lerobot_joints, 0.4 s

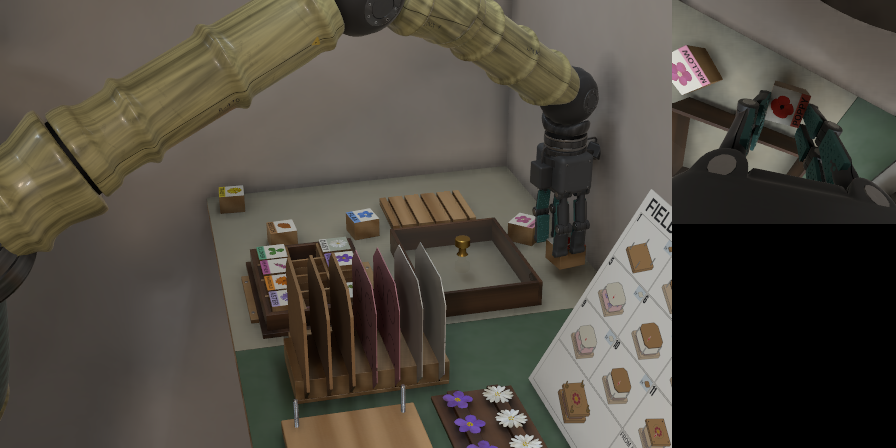R joints 119 20 7 64 -19 -56 25, 932 -425 66, -1 0 -100, -46 -89 0, 45. Torso joints 633. Base. Camera -394 -1237 832, 64 63 -43, 69 -73 -4
{"j1.pos": 119.2, "j2.pos": 19.6, "j3.pos": 7.2, "j4.pos": 64.1, "j5.pos": -19.3, "j6.pos": -56.3, "j7.pos": 24.6, "grip.pos": 40, "t1.pos": 633.1, "forward.pos": 0.0, "left.pos": 0.0, "turn_left.pos": 0.0}

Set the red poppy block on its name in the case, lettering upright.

{"j1.pos": 127.7, "j2.pos": 16.2, "j3.pos": 2.7, "j4.pos": 74.5, "j5.pos": -14.9, "j6.pos": -53.8, "j7.pos": 40.4, "grip.pos": 31, "t1.pos": 633.0, "forward.pos": 0.0, "left.pos": 0.0, "turn_left.pos": 0.0}
